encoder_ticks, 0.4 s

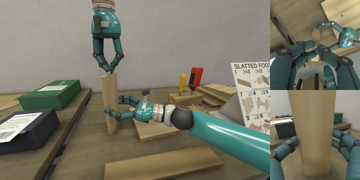R joints 40 23 -40 76 134 -32 -9, 518 76 877, 31 95 0, 95 -31 1, 63, tips 0 -41 145, 12 39 146, -12 39 146. L joints 114 44 -95 82 -72 78 -51, 530 85 1018, 6 2 -100, -32 -95 -4, 0, tips 0 8 145, 12 -9 146, -12 -3 145. Torso joints 477. Base. Head 0 22. Camera 200 0 1068, 93 0 -37, 0 -100 0
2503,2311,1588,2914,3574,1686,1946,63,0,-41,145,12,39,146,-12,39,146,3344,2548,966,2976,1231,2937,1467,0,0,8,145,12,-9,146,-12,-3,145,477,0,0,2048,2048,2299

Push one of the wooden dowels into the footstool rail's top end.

2503,2312,1586,2914,3572,1686,1945,48,0,9,123,12,-6,130,-12,-5,131,3344,2547,965,2976,1231,2936,1467,3,0,12,145,12,-13,145,-12,-7,144,476,0,0,2048,2048,2299
